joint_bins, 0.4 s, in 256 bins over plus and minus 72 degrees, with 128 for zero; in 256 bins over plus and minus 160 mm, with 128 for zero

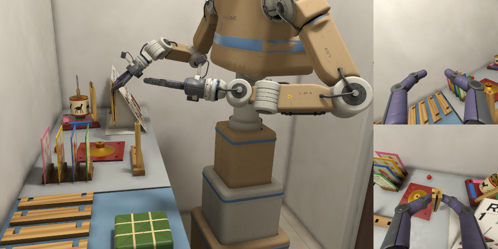R joints 4 35 -13 118 -32 -59 151, 470 -303 1023, 76 5 -65, 6 -100 0, 11, tips 0 -13 145, 0 15 146. L joints -23 36 -10 128 2 0 103, 404 225 1155, 89 -45 8, -42 -88 -24, 36, tips 0 26 145, 0 -26 147. Torso joints 657. Base. Camera 568 1114 1341, -27 -91 -32, -96 28 2

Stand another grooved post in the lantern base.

128 128 128 128 128 128 128 0 128 128 128 128 128 128 128 128 128 128 128 128 128 73 128 128 128 128 128 128 128 171 76 149
